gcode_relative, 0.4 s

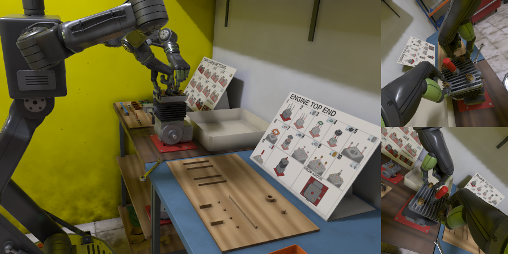R 451 -32 241, 7 4 -100, 100 -4 7, 8, tips 16 31 124, 15 64 126, 7 45 62, -10 42 56, -22 41 51. L 524 40 236, -4 -7 -100, -21 98 -6, 6, tips 16 -33 123, 15 -63 126, 6 -45 63, -10 -43 56, -22 -42 51. Base. Camera 102 -1226 559, 34 87 -35, 94 -35 4

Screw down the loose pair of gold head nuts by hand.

T1 G91 G1 X0.9 Y-0.7 Z-0.1 A0.1 B-2.0 C31.5 S7.7
T1 M100 (middle) -1.0 -1.1 8.4
T1 M100 (ring) 0.2 -0.7 3.6
T1 M100 (little) -0.4 -1.0 3.0
T2 G91 G1 X-1.6 Y-1.1 Z-0.1 A-0.1 B0.1 C31.3 S6.0
T2 M100 (thumb) -0.2 0.0 -0.1
T2 M100 (index) 0.1 -1.3 -0.9
T2 M100 (middle) 0.1 0.0 2.1
T2 M100 (ring) 0.2 1.4 2.3
T2 M100 (little) -0.4 1.0 1.0
